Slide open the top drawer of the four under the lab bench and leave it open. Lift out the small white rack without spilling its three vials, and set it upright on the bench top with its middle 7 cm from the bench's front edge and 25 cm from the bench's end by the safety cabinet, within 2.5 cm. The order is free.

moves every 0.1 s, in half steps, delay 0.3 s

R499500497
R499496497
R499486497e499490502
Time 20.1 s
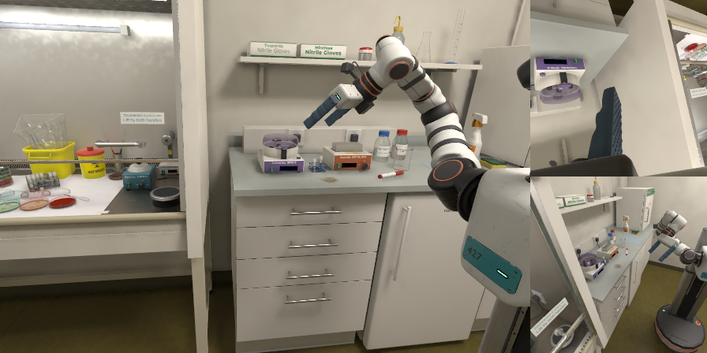C520 R543535458443571542436494423096e623528465

R499476497e496480502
R498466496e496468502
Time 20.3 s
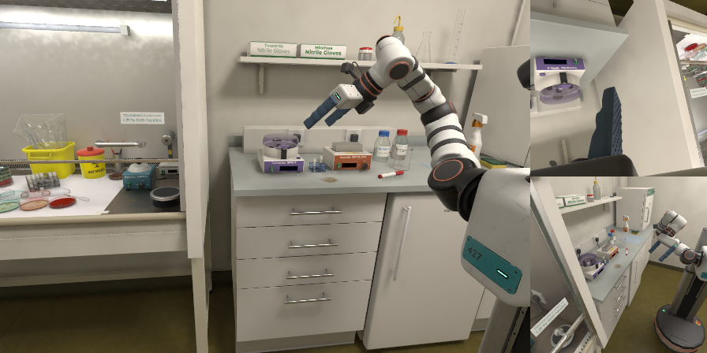C520 R543535458443571542436494423096e622528465

R498456496e501458498
R499448497e503452495
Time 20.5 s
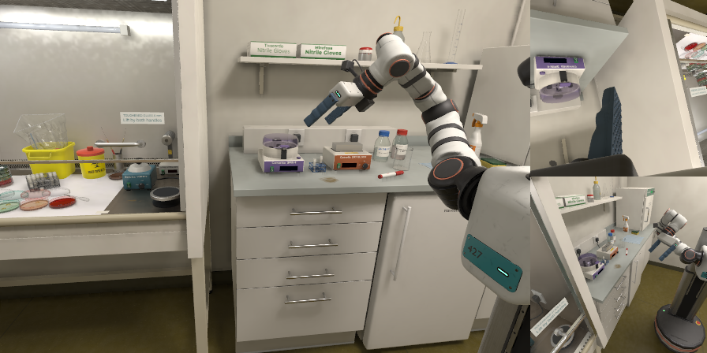C520 R543533458443571542436494423096e623526465

R500452496e502454497
R499458497e499462502
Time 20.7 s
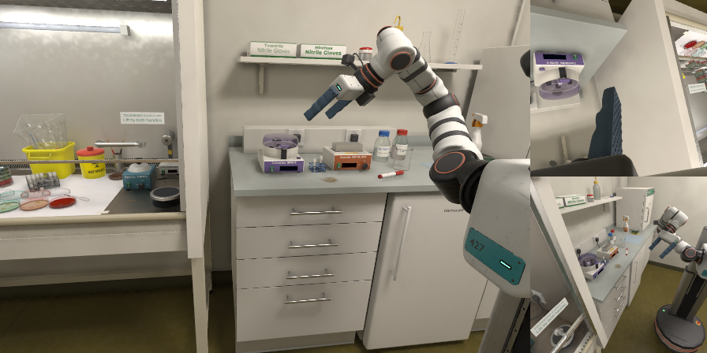C520 R543528458443571542436494423096e623522465

R499464497e495468504
R499462497e498466503
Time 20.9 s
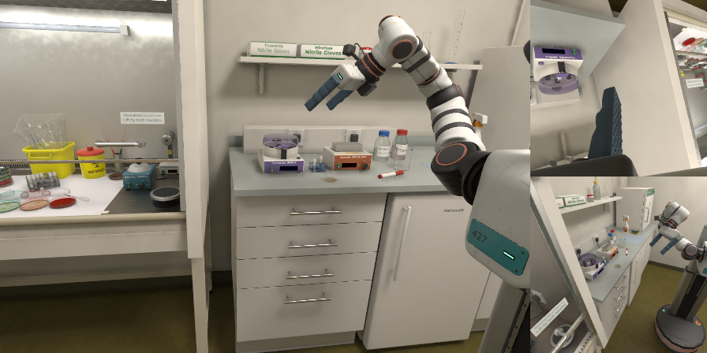C520 R543523458443571542436494423096e624516464

R498458496e499462502
R498458496e496462502
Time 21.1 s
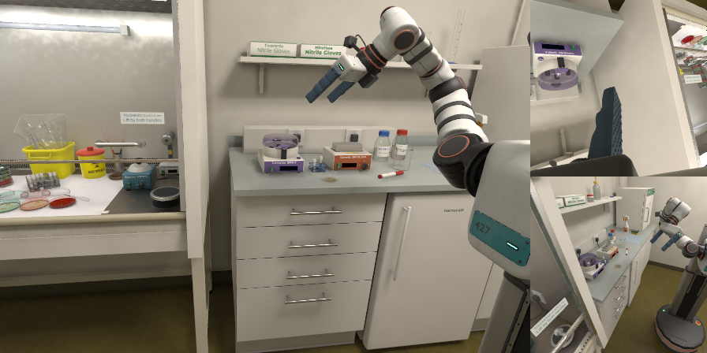C520 R543518458443571542436494423096e624512464

R499458497e498464503
R499462497e497468505
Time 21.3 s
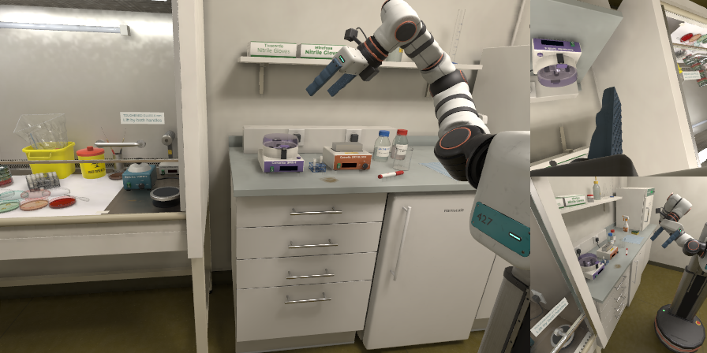C520 R543515458443571542436494423096e624508464

R499460497e498464503
R499460497e496464502
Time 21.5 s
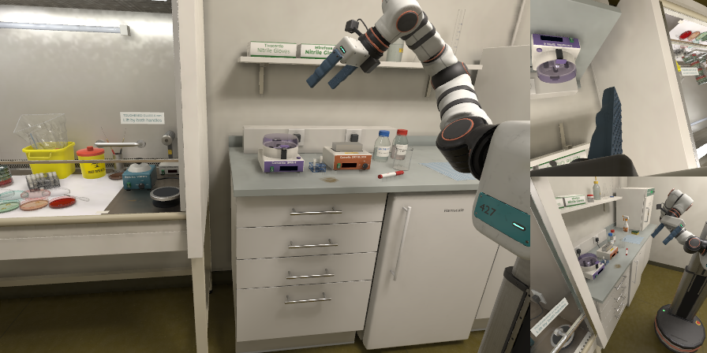C520 R543509458443571542436494423096e624503464

R498460496e496464502
R498460496e496462502
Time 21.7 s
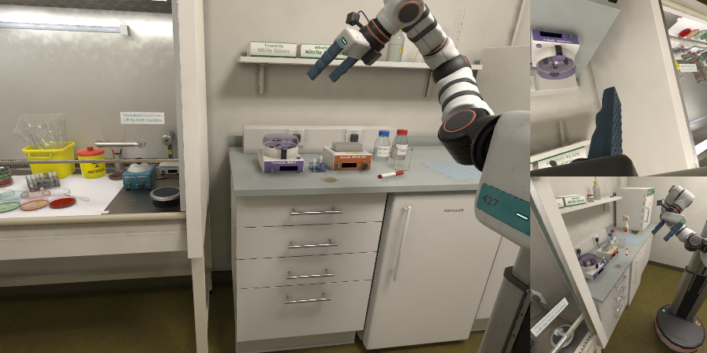C520 R543505458443571542436494423096e624499464

R499460497e498464503
R499462497e497466505
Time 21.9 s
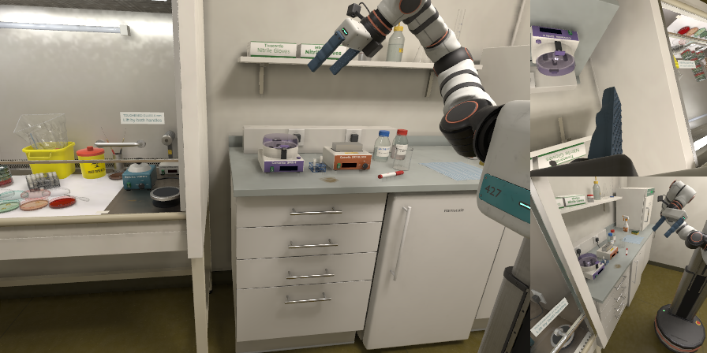C520 R543500458443571542436494423096e624494464

R499468497e492474509
R499480497e489486514
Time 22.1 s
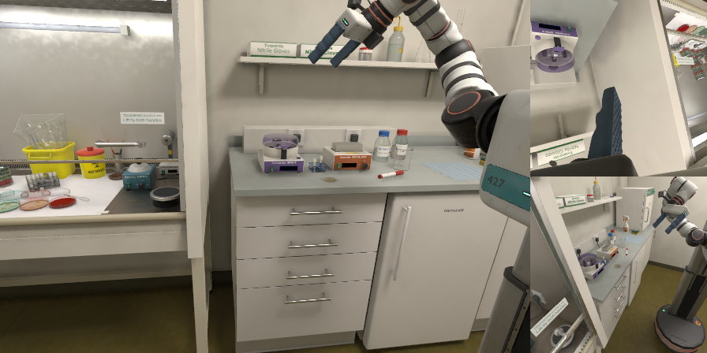C520 R543497458443571542436494423096e624489464

R498492496e492498509
hold
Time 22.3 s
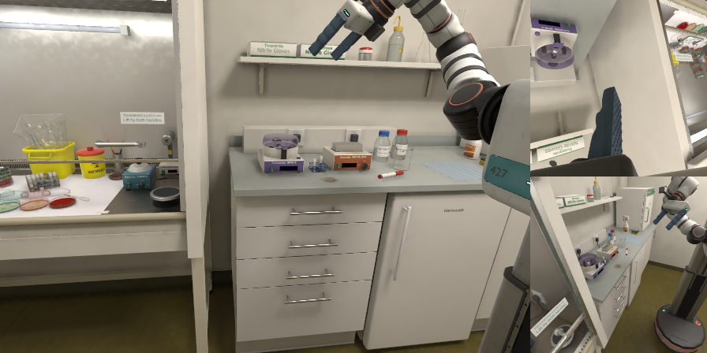C520 R543492458443571542436494423096e624485464

hold
hold
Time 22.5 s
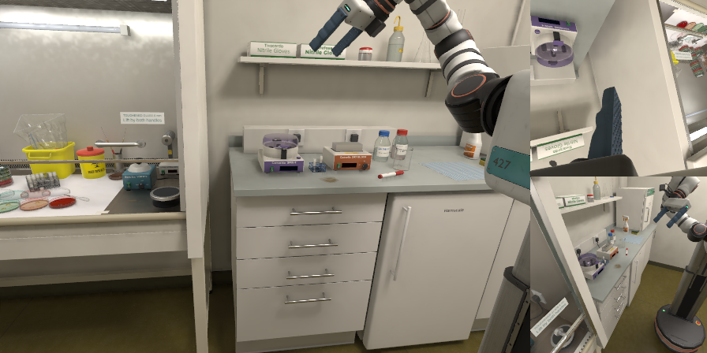C520 R543490458443571542436494423096e623483465

hold
R496498495
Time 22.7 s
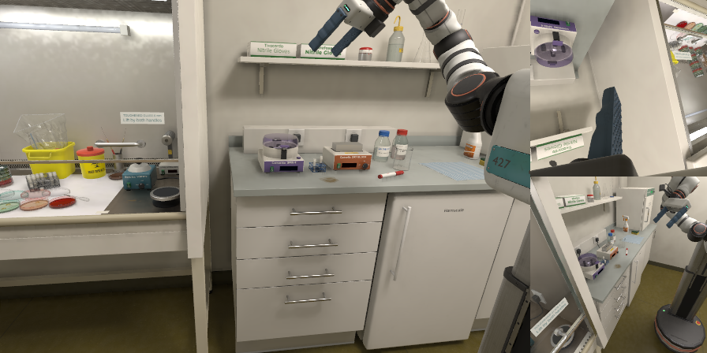C520 R543490458443571542436494423096e622483465

R483504490497496501500
R459516478492488502500
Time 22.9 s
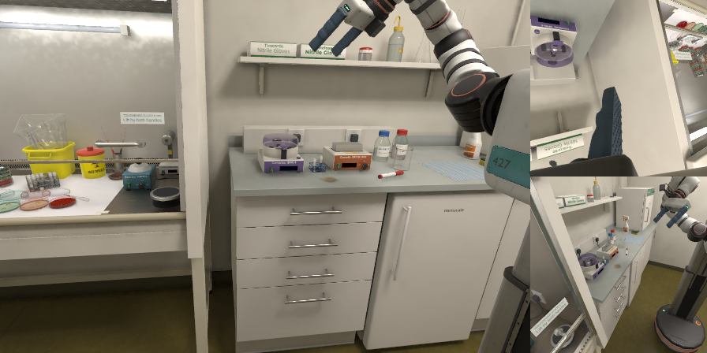C520 R543490458443571542436494423096e622483465

R432530462485480505500
R409544446479472508500
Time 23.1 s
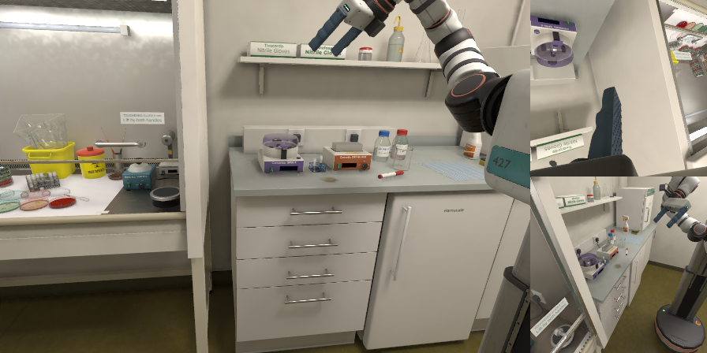C520 R543490458443571542436494423096e623483465

R393560433471468511500
R387574420461468512500
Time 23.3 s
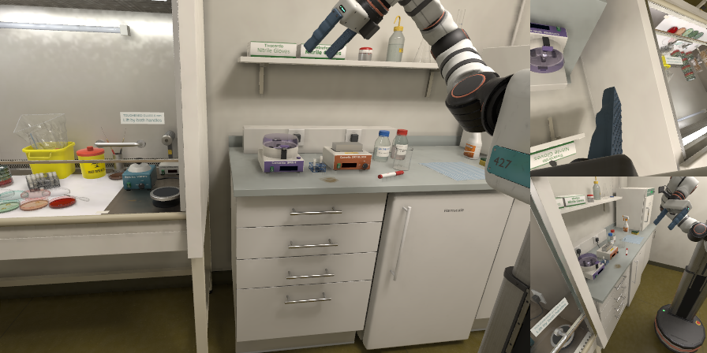C520 R537493455440572535441490420096e620483466

R387586408450470514500
R393594402440474516500
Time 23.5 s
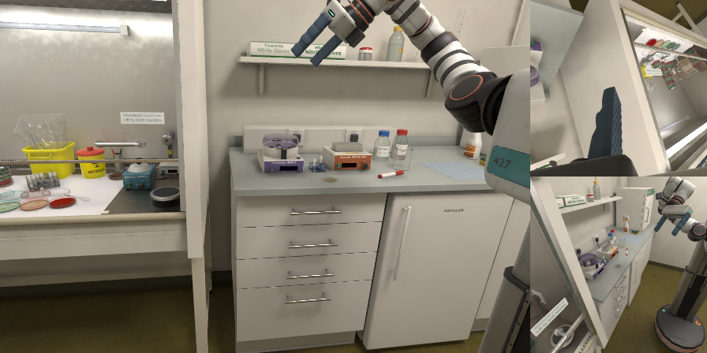C520 R526499449434572521451481415096e615485467

R404600406433482516500
R418604422428494516500e452616507
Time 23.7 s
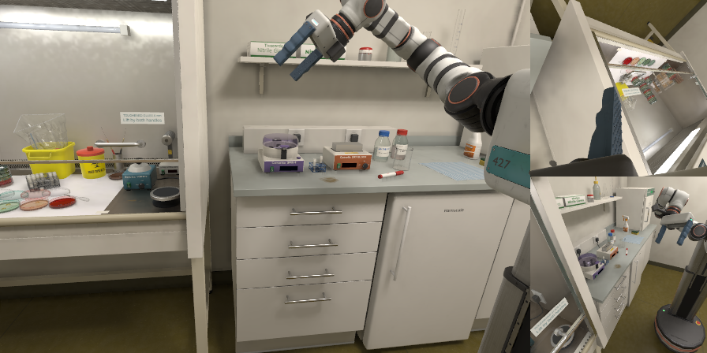C520 R514508440430571502462465415096e607490470

R430608445425508514500e478616498
R448614474426522512500
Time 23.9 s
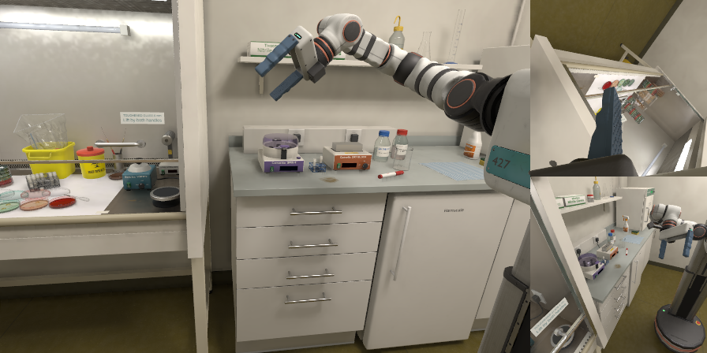C520 R502519430427565479471443423096e599498472

R467622504430534512500
R488628532438544507500
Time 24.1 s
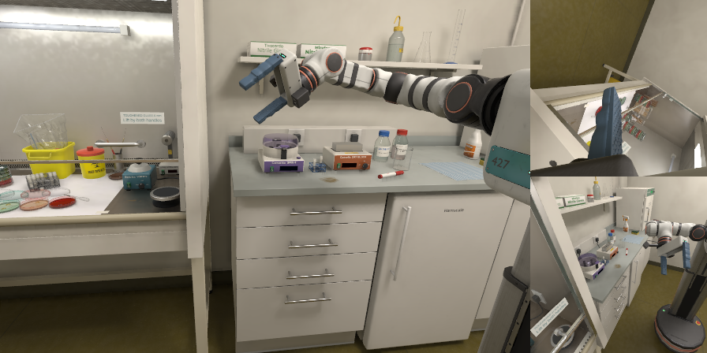C520 R494531423424553462475423442096e594511472

R511632555447552503500
R534630569457556502500
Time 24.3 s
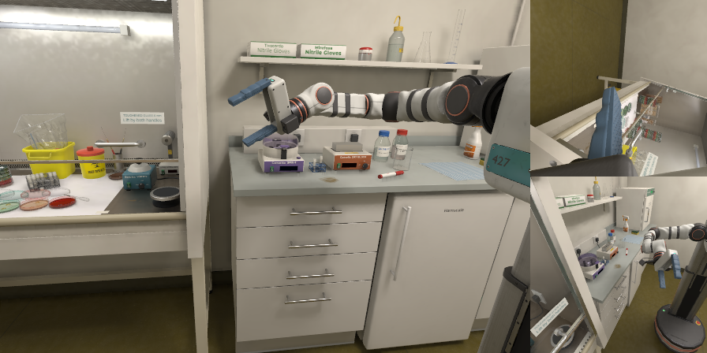C520 R489540421420542457474412461096e593524471

R552622577468554500500
R561608578479550497500
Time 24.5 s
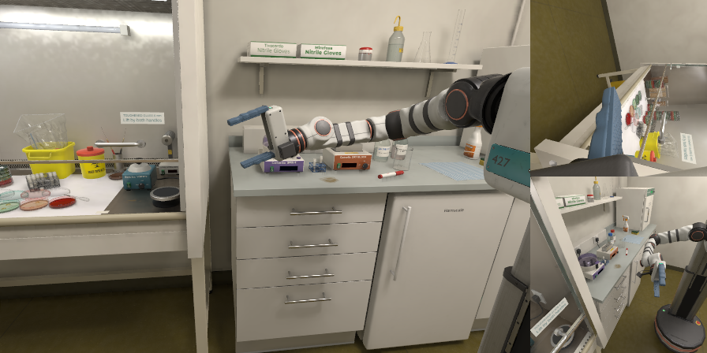C520 R487555425412530462473404489096e597536469

R562590569486544496500
R556570554490534497500
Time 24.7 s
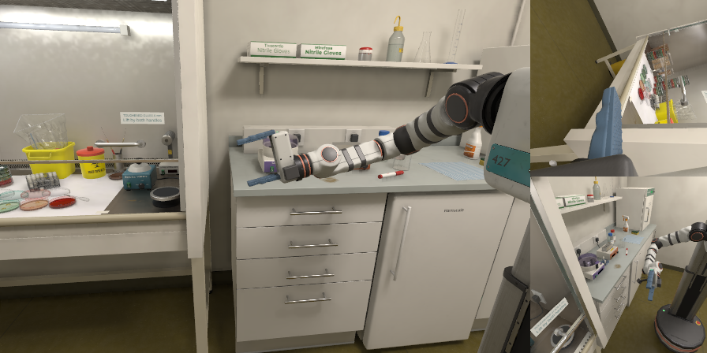C520 R492572435404523481474405516096e605546465

R541548536495524497500
R521524519
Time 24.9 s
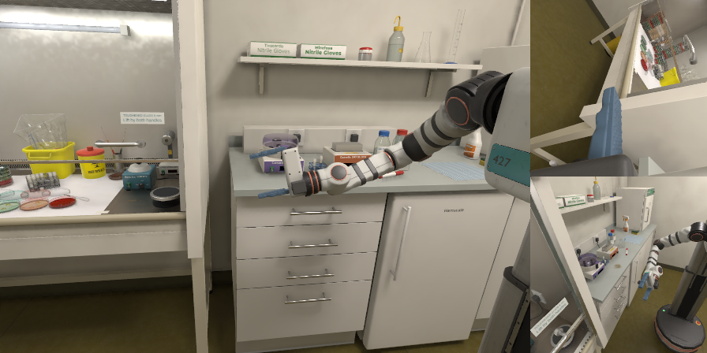C520 R499584443403523496477407527096e611550463

R506508506501504498500
R500502500501502498500
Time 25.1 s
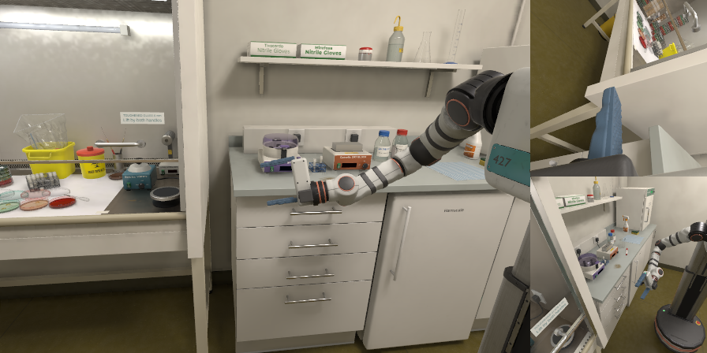C520 R504589447403523505480408532096e617552461

hold
hold
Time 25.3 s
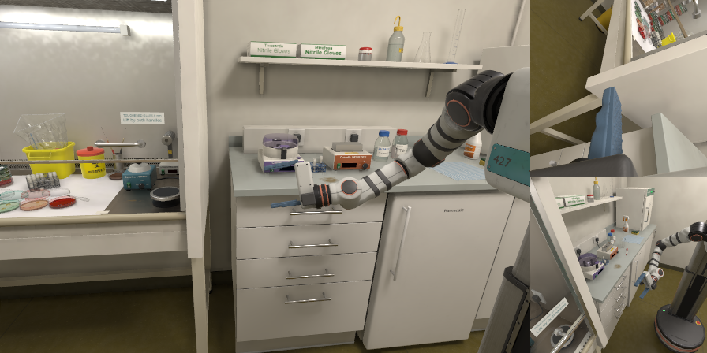C520 R507592450403524510481408534096e619553460

hold
hold
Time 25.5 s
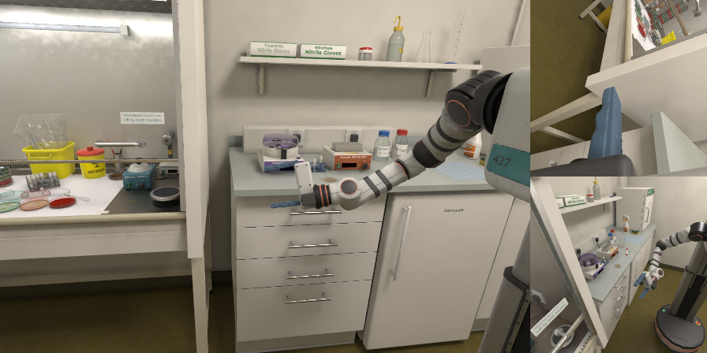C520 R507592450404524510480408534096e619554460

R499498495
hold
hold
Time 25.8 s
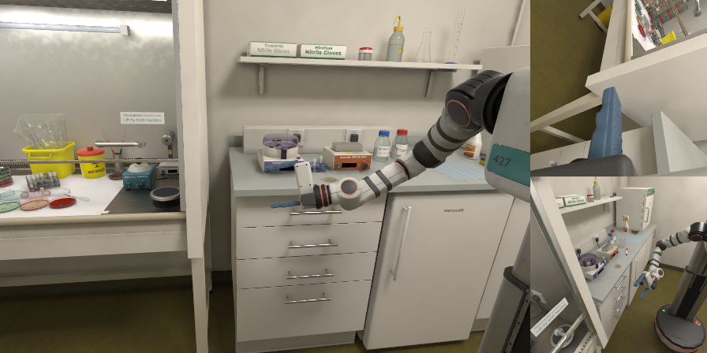C520 R507592450404524510480408534096e619554460

R499498497
hold
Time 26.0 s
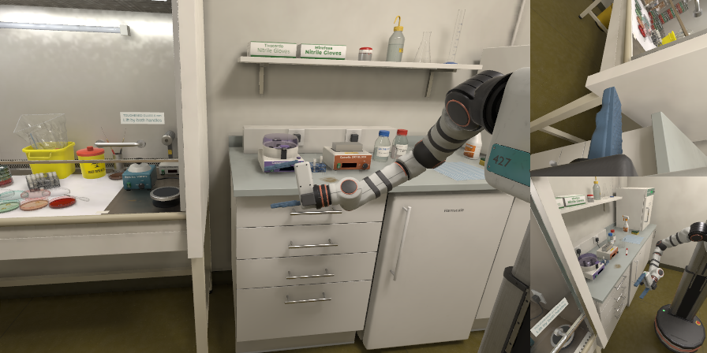C520 R507592450404524510480408534096e619554459

R501500498500500500460
R506510517500510500460
R513522545502522501460
R522532564502530501460
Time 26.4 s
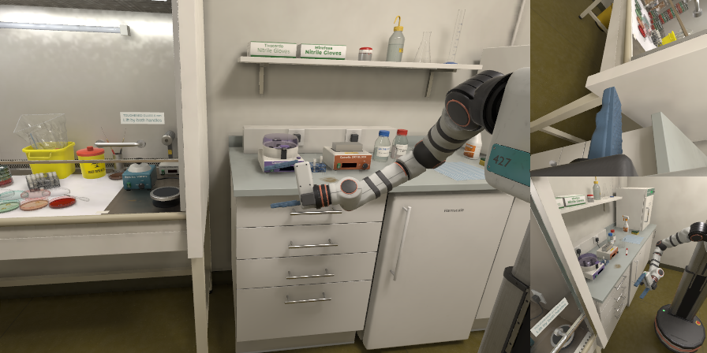C520 R507592450404524510480408534096e619554459

R531542574503536499474
R539548576505538496500
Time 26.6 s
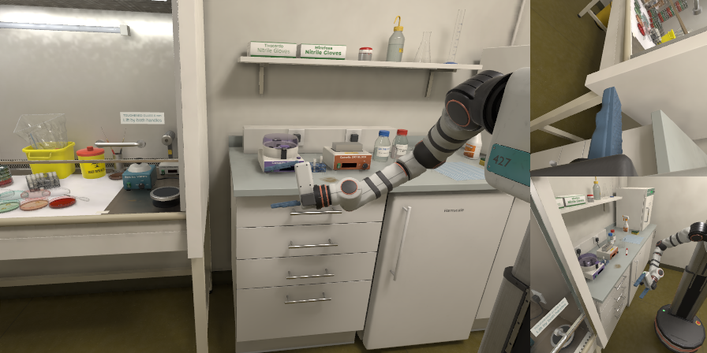C520 R507593451404525513481408535088e619555459

R547552574505538496500
R557554569506538494500
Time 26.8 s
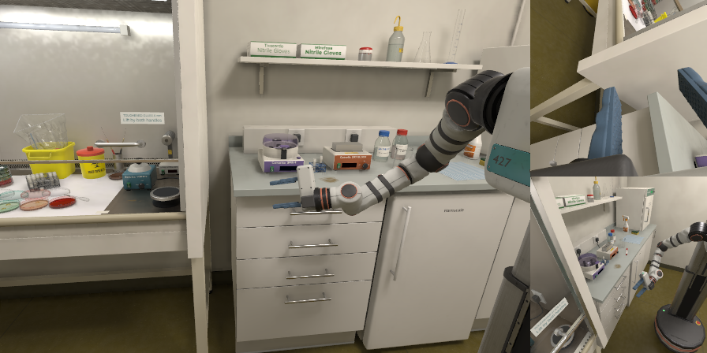C520 R510597459406524524486408536054e621556457

R565556564505536491500
R572558559504536489500
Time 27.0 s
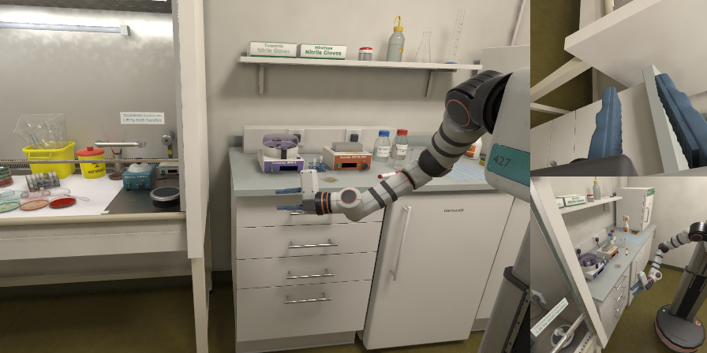C520 R514602467411525537490408537036e622559454

R578556553507536488500
R581552543507536488500
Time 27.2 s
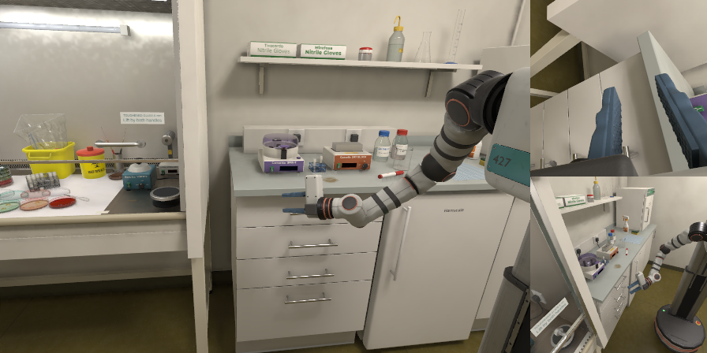C520 R520608475417525550493407536036e623562451

R581550536507536488500
R573542527506534490500
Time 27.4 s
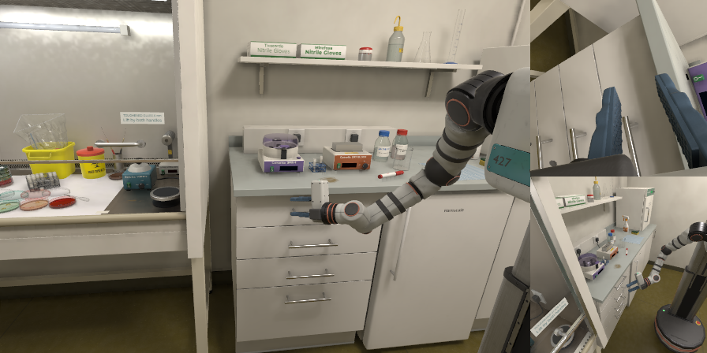C520 R528614482426528561495407536036e625563448

R562532518508528491500
R539520509504518493500
